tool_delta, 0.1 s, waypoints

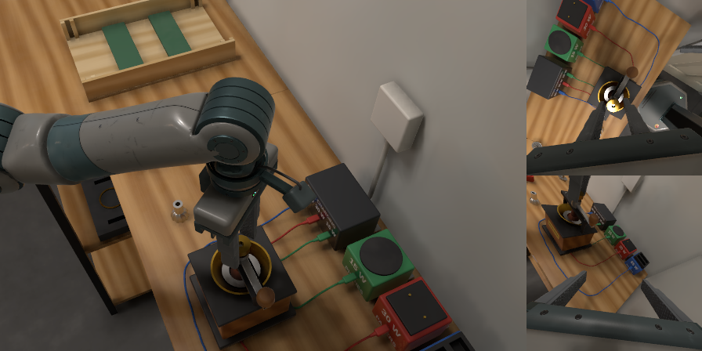R 41 667 103, 55 63 55, 84 -42 -36, 128. L -19 642 352, 0 100 0, -45 0 -89, 43. Camera 831, 2 80 59, 100 -2 0

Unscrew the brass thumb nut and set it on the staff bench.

R501500500500500500500 L500499501500499602500
